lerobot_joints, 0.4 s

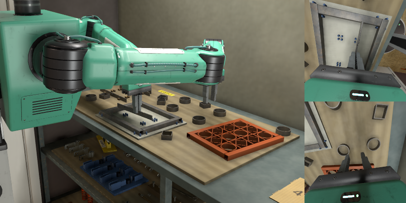R joints 85 9 -88 58 -95 88 -49, 730 -32 961, -1 0 -100, 99 13 -1, 36. L joints 89 32 -102 120 -98 80 6, 456 81 932, 1 0 -100, -99 -13 -1, 3. Torso joints 663. Base. Camera -190 -1064 1422, 50 80 -33, 85 -53 1
{"right_j1.pos": 84.6, "right_j2.pos": 9.4, "right_j3.pos": -87.9, "right_j4.pos": 57.9, "right_j5.pos": -95.0, "right_j6.pos": 88.3, "right_j7.pos": -49.1, "right_grip.pos": 33, "left_j1.pos": 88.6, "left_j2.pos": 31.7, "left_j3.pos": -101.7, "left_j4.pos": 119.6, "left_j5.pos": -98.0, "left_j6.pos": 79.8, "left_j7.pos": 6.2, "left_grip.pos": 3, "t1.pos": 663.1, "forward.pos": 0.0, "left.pos": 0.0, "turn_left.pos": 0.0}

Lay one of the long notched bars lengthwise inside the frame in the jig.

{"right_j1.pos": 84.6, "right_j2.pos": 9.4, "right_j3.pos": -87.9, "right_j4.pos": 57.9, "right_j5.pos": -95.0, "right_j6.pos": 88.3, "right_j7.pos": -49.1, "right_grip.pos": 33, "left_j1.pos": 88.4, "left_j2.pos": 31.8, "left_j3.pos": -101.8, "left_j4.pos": 119.5, "left_j5.pos": -98.2, "left_j6.pos": 79.7, "left_j7.pos": 6.0, "left_grip.pos": 0, "t1.pos": 663.1, "forward.pos": 0.0, "left.pos": 0.0, "turn_left.pos": 0.0}
